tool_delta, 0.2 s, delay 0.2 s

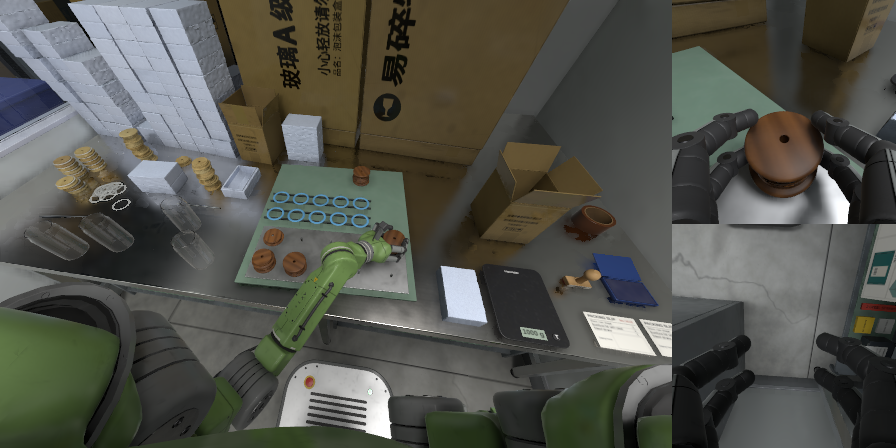R 503 792 -59, 0 100 0, 5 0 100, 57, tips 18 -37 147, 18 37 147, -18 37 147, -18 -37 147. L 182 580 393, 70 44 56, 63 0 -78, 46, tips 18 31 147, 18 -31 147, -18 -34 147, -18 34 147. Base. Camera 1405, 0 79 61, 100 0 0

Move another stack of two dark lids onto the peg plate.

R500500500500500500501t500501500i500500500m500500500r500500500 L489500502500500500501t500500500i500500500m500529492r500472492 B500500500
